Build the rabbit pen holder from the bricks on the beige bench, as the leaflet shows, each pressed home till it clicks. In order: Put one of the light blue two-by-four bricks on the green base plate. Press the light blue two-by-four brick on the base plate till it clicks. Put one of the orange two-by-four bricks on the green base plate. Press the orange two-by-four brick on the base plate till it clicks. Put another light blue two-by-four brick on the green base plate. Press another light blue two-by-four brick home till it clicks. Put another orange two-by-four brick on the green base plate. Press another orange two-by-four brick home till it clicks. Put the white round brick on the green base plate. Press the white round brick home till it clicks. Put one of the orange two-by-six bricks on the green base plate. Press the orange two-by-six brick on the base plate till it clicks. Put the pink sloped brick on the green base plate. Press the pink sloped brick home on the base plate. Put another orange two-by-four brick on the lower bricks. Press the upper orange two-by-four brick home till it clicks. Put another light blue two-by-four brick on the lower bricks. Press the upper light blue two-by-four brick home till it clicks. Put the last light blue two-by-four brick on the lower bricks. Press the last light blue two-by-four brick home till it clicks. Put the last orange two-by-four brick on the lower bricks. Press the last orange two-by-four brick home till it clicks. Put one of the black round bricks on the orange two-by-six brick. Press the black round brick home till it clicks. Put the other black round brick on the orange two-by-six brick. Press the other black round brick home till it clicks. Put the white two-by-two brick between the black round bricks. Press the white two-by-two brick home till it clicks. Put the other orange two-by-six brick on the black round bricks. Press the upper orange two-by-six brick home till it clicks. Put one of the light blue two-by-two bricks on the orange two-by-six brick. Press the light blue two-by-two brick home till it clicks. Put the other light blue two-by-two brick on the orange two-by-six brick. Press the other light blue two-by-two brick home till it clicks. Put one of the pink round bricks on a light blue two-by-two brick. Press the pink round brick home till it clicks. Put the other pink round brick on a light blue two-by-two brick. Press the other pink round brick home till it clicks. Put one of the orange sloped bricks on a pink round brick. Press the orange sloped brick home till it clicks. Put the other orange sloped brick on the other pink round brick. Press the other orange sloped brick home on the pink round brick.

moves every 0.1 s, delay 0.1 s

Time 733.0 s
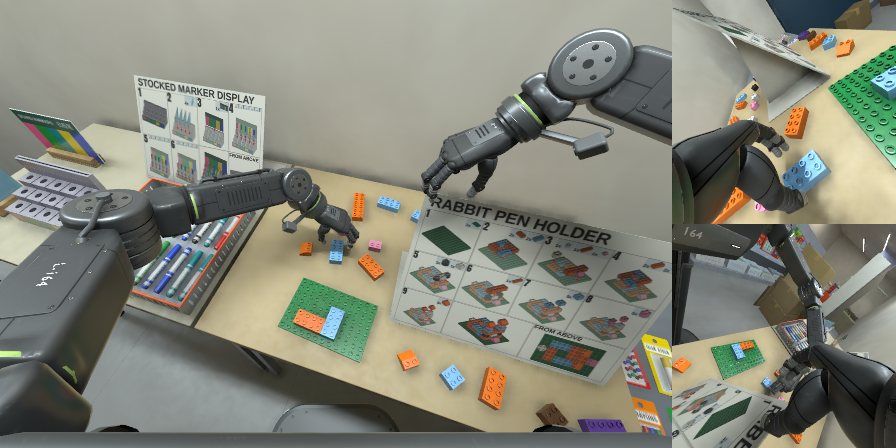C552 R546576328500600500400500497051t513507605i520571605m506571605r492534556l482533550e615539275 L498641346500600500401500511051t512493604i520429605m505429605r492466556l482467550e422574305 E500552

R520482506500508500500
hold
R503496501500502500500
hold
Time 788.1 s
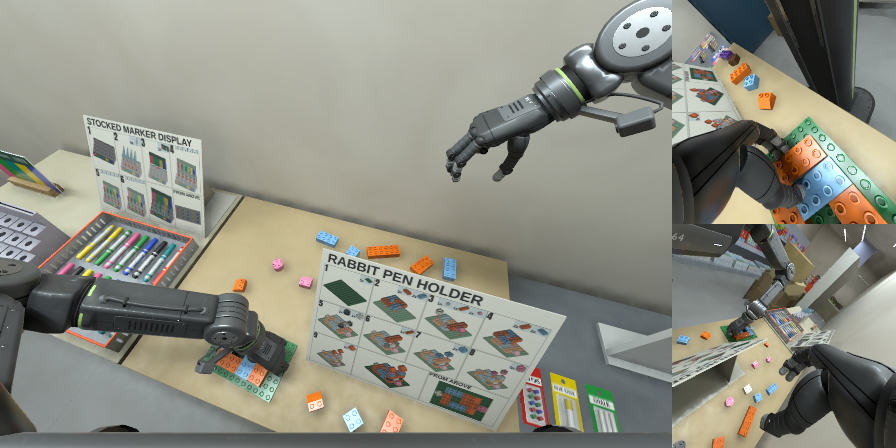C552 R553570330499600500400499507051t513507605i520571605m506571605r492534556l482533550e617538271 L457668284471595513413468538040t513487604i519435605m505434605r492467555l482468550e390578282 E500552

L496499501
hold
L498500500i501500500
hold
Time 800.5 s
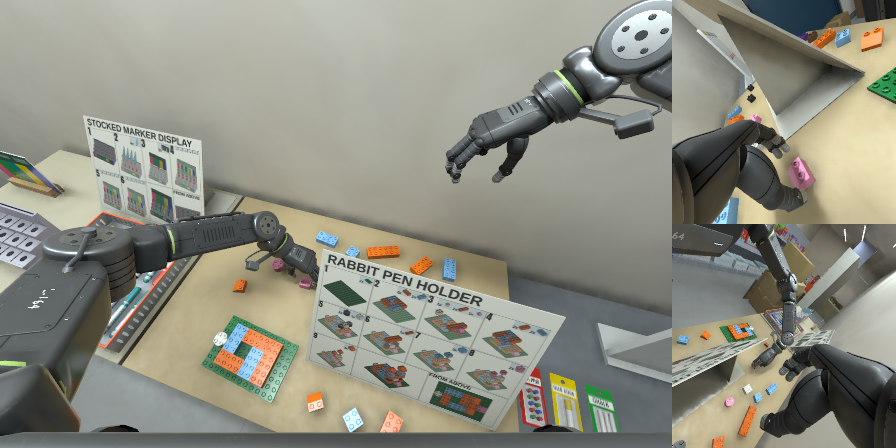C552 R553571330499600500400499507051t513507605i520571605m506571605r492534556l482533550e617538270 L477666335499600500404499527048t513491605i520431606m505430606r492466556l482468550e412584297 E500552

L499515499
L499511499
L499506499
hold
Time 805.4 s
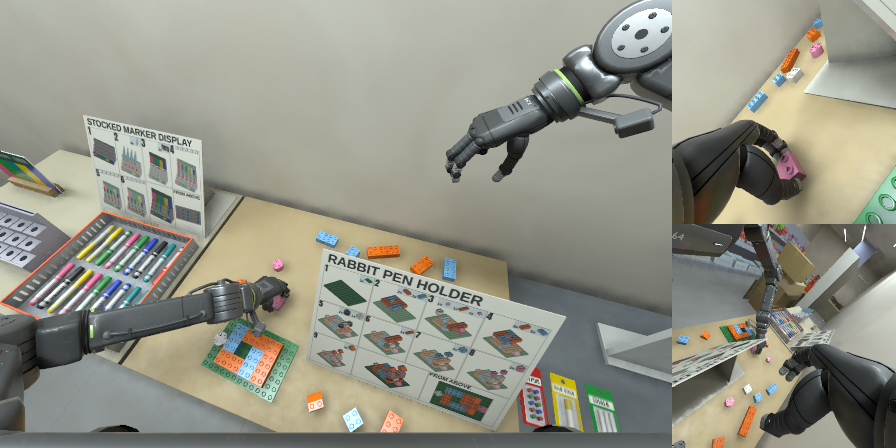C552 R553571330499600500400499507051t513507605i520571605m506571605r492534556l482533550e617538271 L459672320501600500442501418028t513481604i520439606m505440606r491464547l482464543e388592268 E500552

L500499499t500501500i500498500m500498500
hold
Lt500506500i500495500m500495500r500501501l500501501
Lt500507500m500495500l500500502
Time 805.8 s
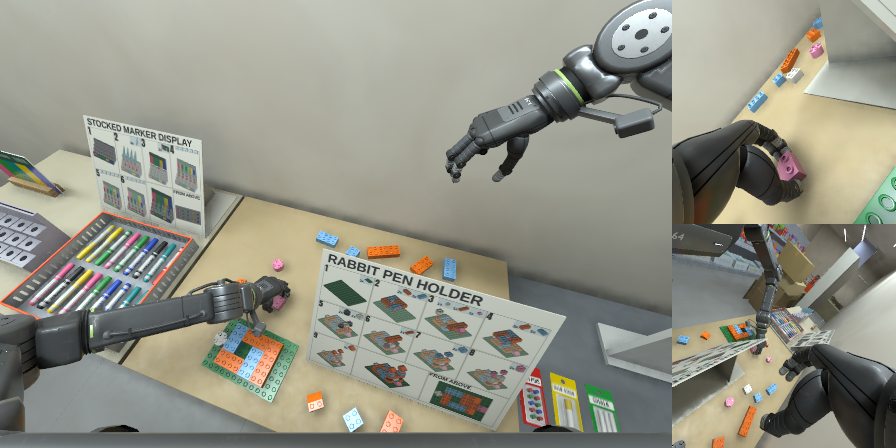C552 R553571330499600500400499507051t513507605i520571605m506571605r492534556l482533550e617538271 L459672320501600500442501418032t513482604i520437606m505437606r491464547l482465543e388592268 E500552

Lt500505500i500497500m500497500r500501505l500501503
Lr500501504l501502505
L500494499
L500482499r500500502l500500501
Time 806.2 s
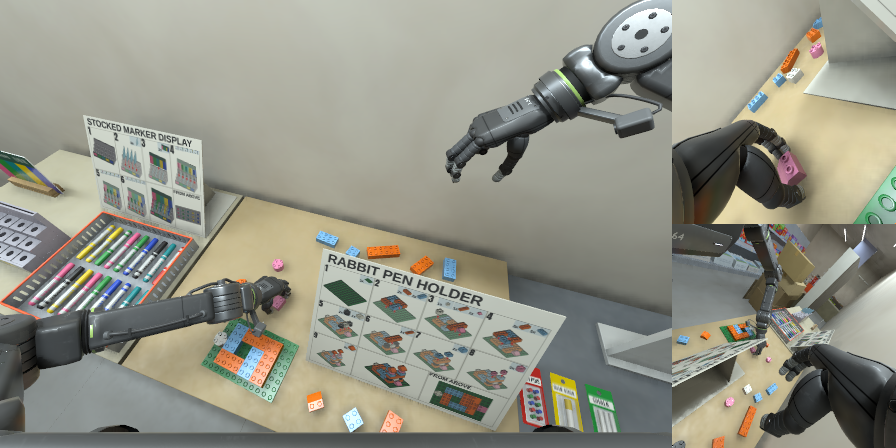C552 R553571330499600500400499507051t513507605i520571605m506571605r492534556l482533550e617538271 L459672320501600500442501418042t513488604i520433606m505433606r491466552l482467547e388592268 E500552

L499470499500502500500t500505500i500496500m500496500l500500501
L497461499500508500500r500500502
L495454499500516500500l501501502e483461509
L492446499500524500500r500500502
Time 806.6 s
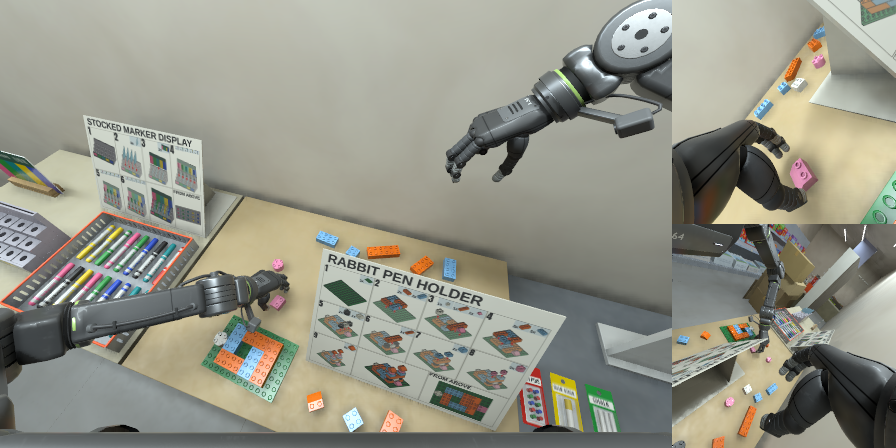C552 R553571330499600500400499507051t513507605i520571605m506571605r492534556l482533550e617538271 L459662320500600500439501421049t513492604i520430606m505430606r491466554l482467549e386587269 E500552

L489441499500531500500
L487438499499535500500
L486438499499537500500
L487438499500538500500
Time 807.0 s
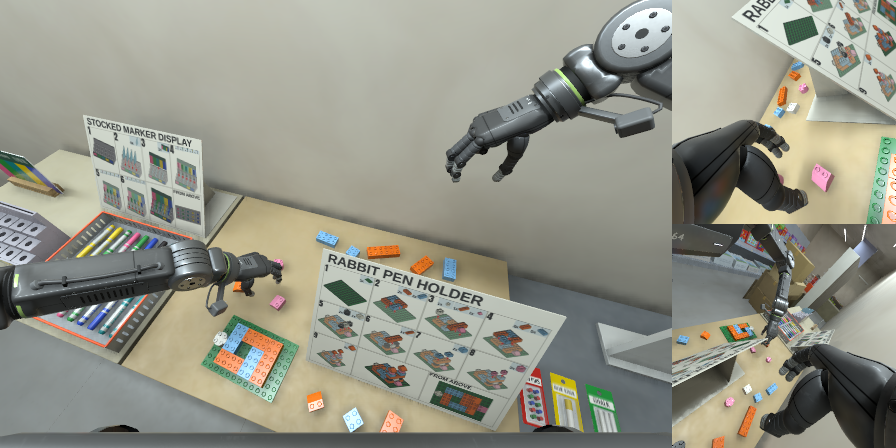C552 R553571330499600500400499507051t513507605i520571605m506571605r492534556l482533550e617538271 L455644320499600500416500446051t513493604i520429606m505430606r491466555l482468550e380570271 E500552

L488438499500539499500
L488438498499539498500
L488437498499540498500
L488436498499539499500
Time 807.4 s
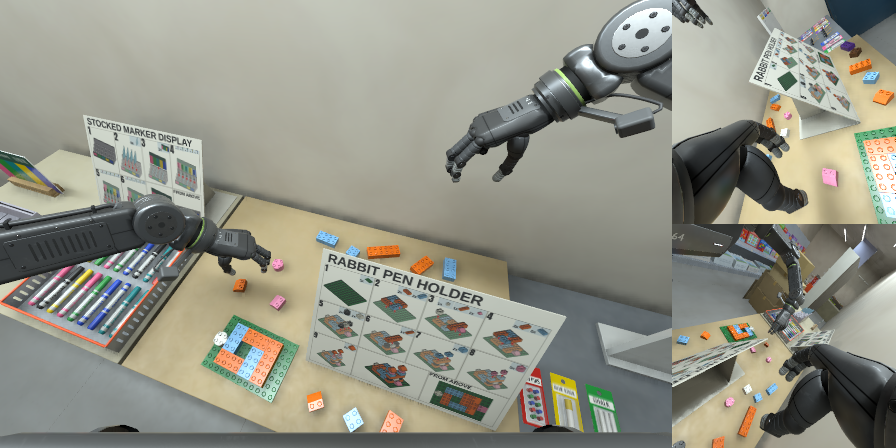C552 R553571330499600500400499507051t513507605i520571605m506571605r492534556l482533550e617538271 L451624320499600501401499486051t513493604i520429606m505430606r491466555l482468550e377559270 E500552

L488437498499538499500
L488439499499535499500e506482514
L488446499499529500500
L491458499500522500500
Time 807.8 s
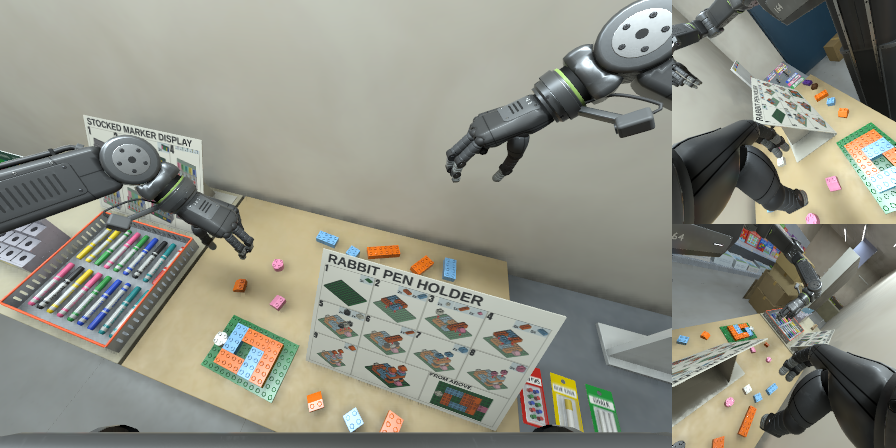C552 R553571330499600500400499507051t513507605i520571605m506571605r492534556l482533550e617538271 L447604320501600501404500527051t513493604i520429606m505430606r491466555l482468550e377554272 E500552

L494472499500514500500
L497485499499508500500
L498493499e503494504
hold
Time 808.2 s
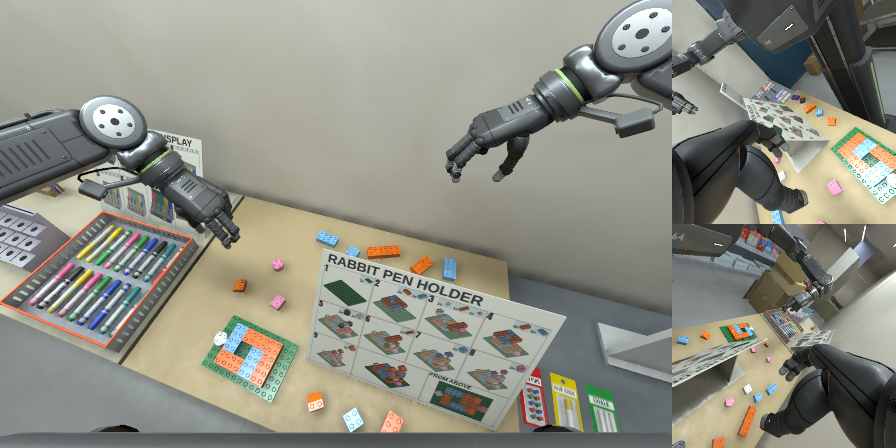C552 R553571330499600500400499507051t513507605i520571605m506571605r492534556l482533550e617538271 L445595320501600500410501543051t513493604i520429606m505430606r491466555l482468550e378550274 E500552

hold
L500499499
hold
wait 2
B499500497
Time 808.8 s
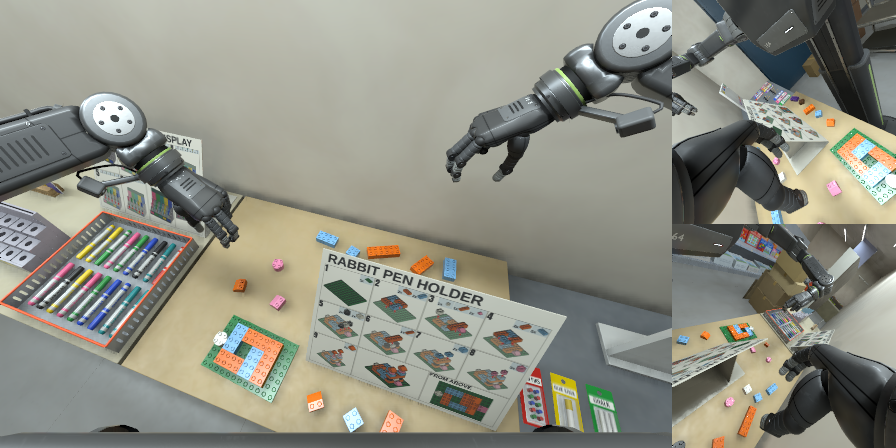C552 R553570330499600500400499507051t513507605i520571605m506571605r492534556l482533550e617538271 L445595320501600500410501543051t513493604i520429606m505430606r491466555l482468550e379549275 E500552

B495501485
B489502467
B483503451
B479504442
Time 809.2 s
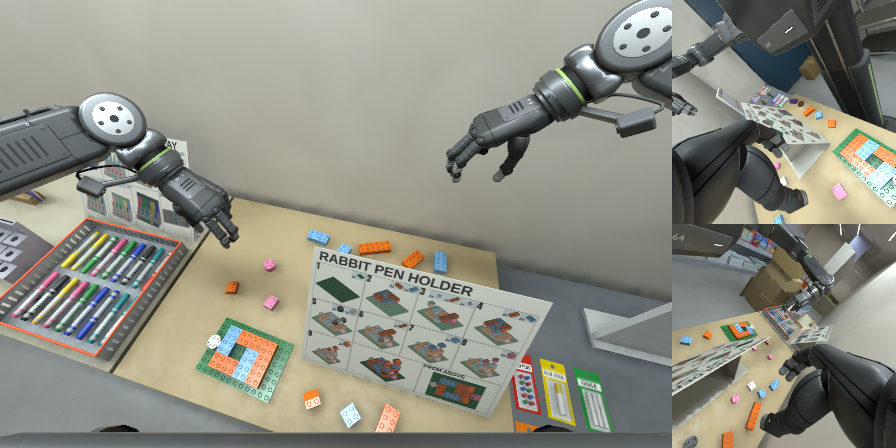C552 R553571330500600499400500507051t513507605i520571605m506571605r492534556l482533550e617538272 L445595319501600499410501543051t513493604i520429606m505430606r491466555l482468550e378549272 E500552

B478504438
B479504440
B482504448
B487503462
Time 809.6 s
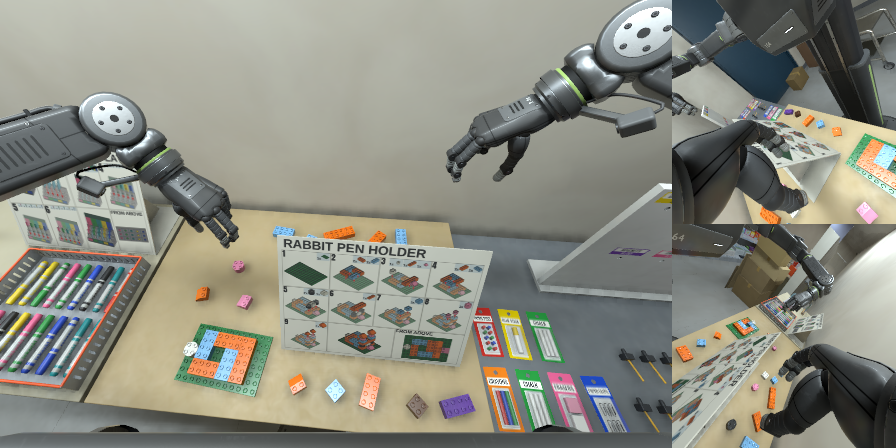C552 R553570330499600500400499507051t513507605i520571605m506571605r492534556l482533550e616538275 L445594320501600500410500543051t513493604i520429606m505430606r491466555l482468550e377549274 E500552

B493501479
hold
hold
hold
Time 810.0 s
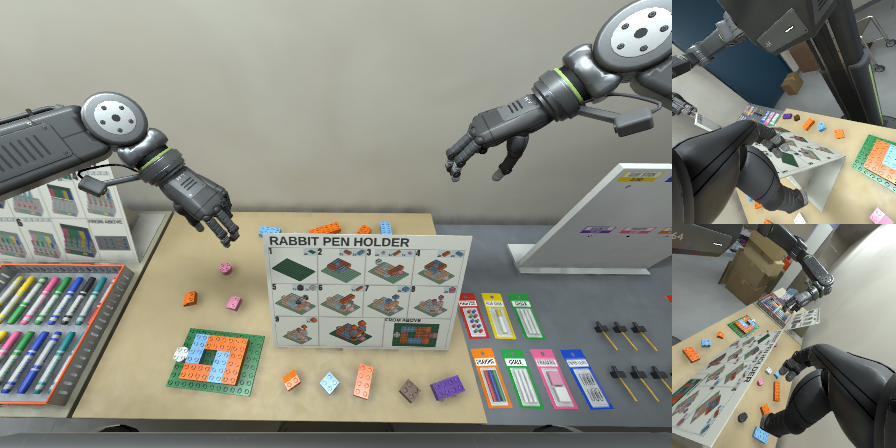C552 R553571331499600500400499507051t513507605i520571605m506571605r492534556l482533550e617538271 L445595320501600500410501543051t513493604i520429606m505430606r491466555l482468550e379549275 E500552

hold
hold
L497514498500507500500e504499506
L493530499500515500500e507499511
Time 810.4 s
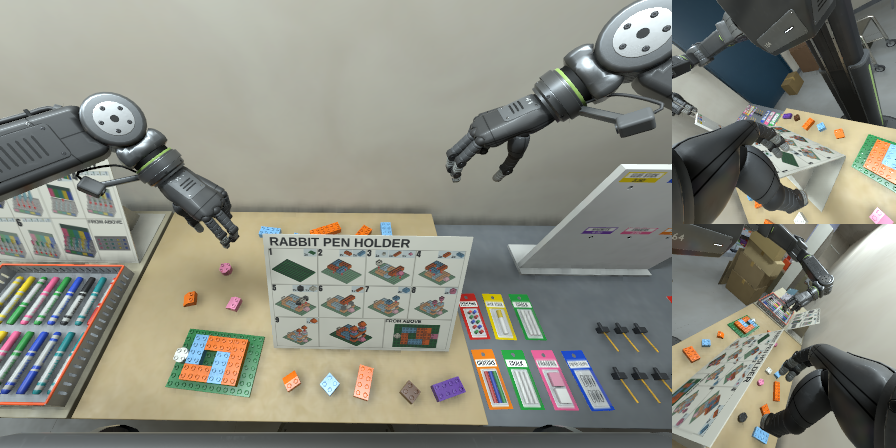C552 R553570330499600500400499507051t513507605i520571605m506571605r492534556l482533550e617538271 L445595320501600500410501543051t513493604i520429606m505430606r491466555l482468550e379549275 E500552

Re499501502 L490546500500525500500e512498519
L487554499500531500500e517496524
L486558499501535501500e523497531
L486558498501537501500e526498532
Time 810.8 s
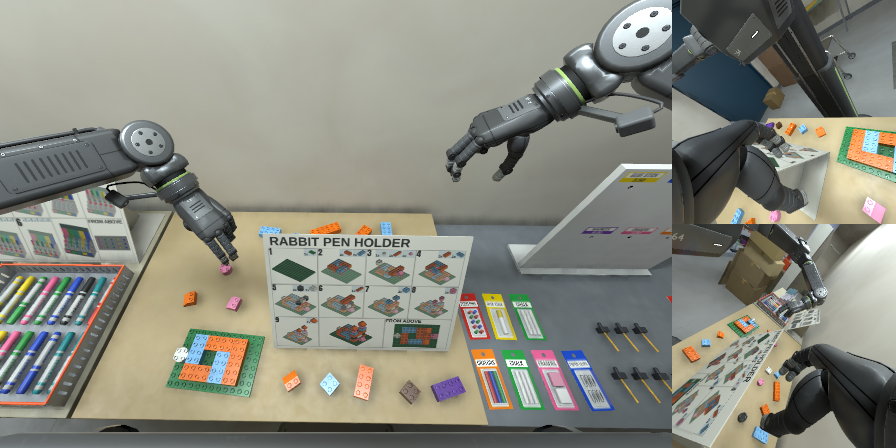C552 R553570330499600500400499507051t513507605i520571605m506571605r492534556l482533550e617538271 L442609320501600499425501566051t513493604i520429606m505430606r491466555l482468550e382548279 E500552

L486557498501538501500e529500533
L486556498501539501500e530508532
Re499498502 L486555499501539501500e529517529
L487557498501539500500e529525526
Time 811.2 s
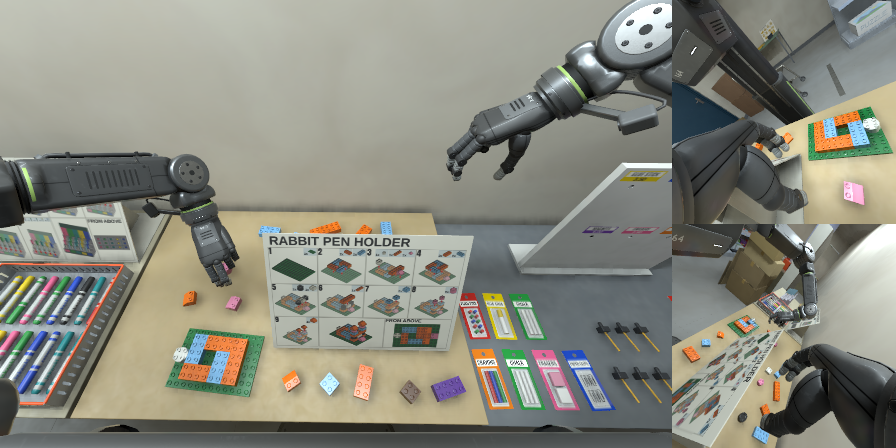C552 R553570330499600500400499507051t513507605i520571605m506571605r492534556l482533550e617538271 L437628319500600500460500592051t513493604i520429606m505430606r491466555l482468550e390548290 E500552

L487559498501538500500e529529523
L488560498501538500500e530530520
L489558498501535501500
L490554499501531500500
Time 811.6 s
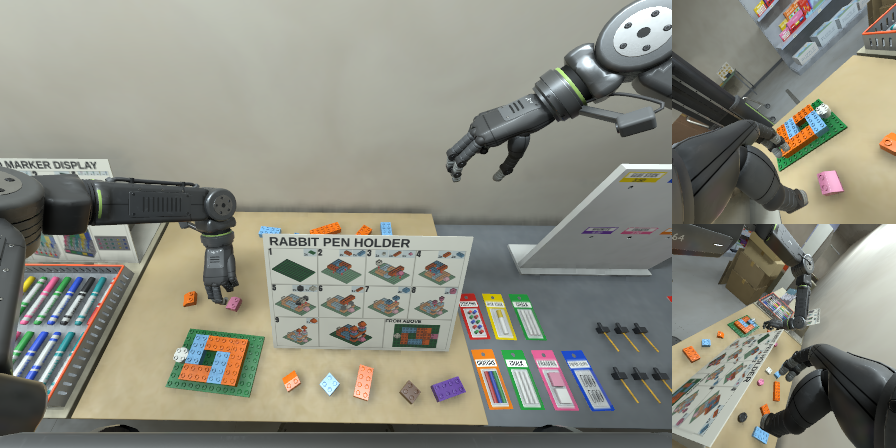C552 R553571330499600500400499507051t513507605i520571605m506571605r492534556l482533550e617538270 L433649319500600500502500600051t513493604i520429606m505429606r491466555l482468550e400557297 E500552

L493545498501522500500
L497533499501513500500
L499519499
hold
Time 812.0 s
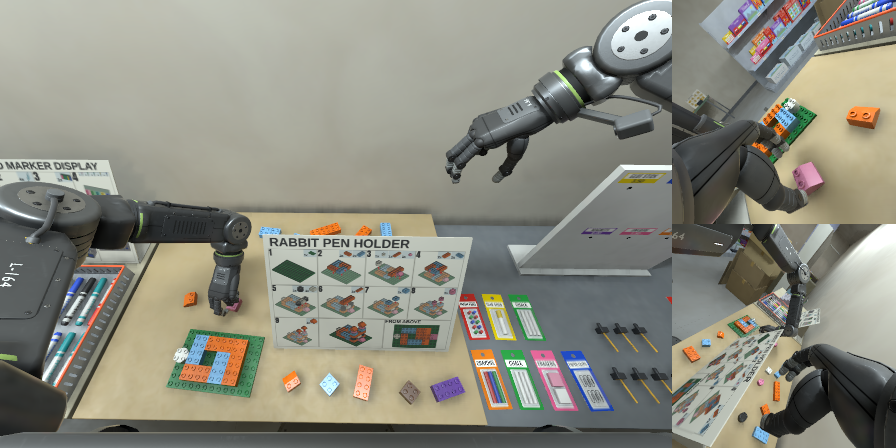C552 R553571330499600500400499507051t513507605i520571605m506571605r492534556l482533550e617538270 L430663319500600499526501597051t513493604i520429606m505429606r491466555l482468550e407567300 E500552

hold
hold
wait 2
L500504500500501500500
L500510501t500497500i500501500m500503500
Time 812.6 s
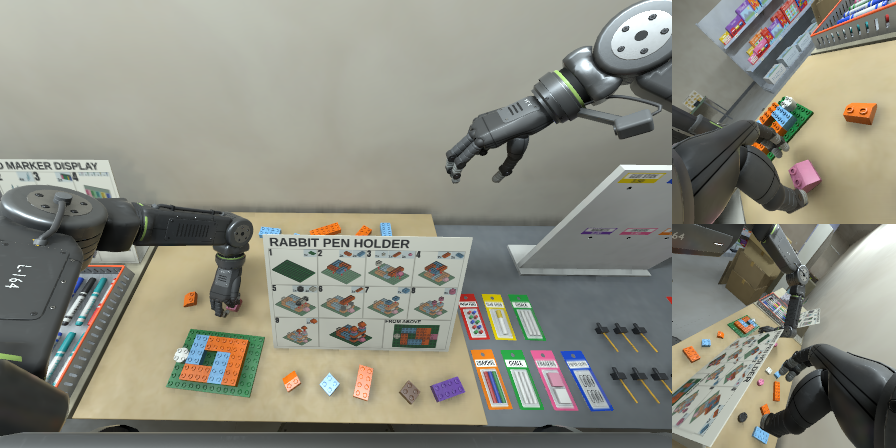C552 R553571330499600500400499507051t513507605i520571605m506571605r492534556l482533550e617538270 L430665319500600500527500596051t513493604i520429606m505429606r491466555l482468550e408568301 E500552

L500515501t500491500i500507500m500509500
L500518501t500488500i500511500m500513500
L499516500t500489500i500511500m500508500
L499511499501500500500t500496500m500506500e507507502
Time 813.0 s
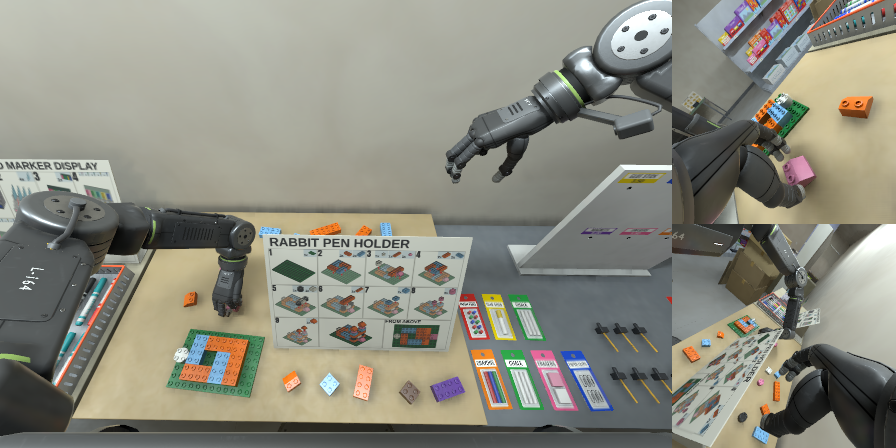C552 R553571330499600500400499507051t513507605i520571605m506571605r492534556l482533550e617538270 L430669320500600500528500596036t513485605i520436606m505438606r491466555l482468550e410572301 E500552

L500506499t500501499i500502499m500502499
Lt501484495i499509497m500510496r500500499l500499499
Lt503466487i498516495m499517493r500500498l500500498
Lt505457479i498521492m499521490r500500498
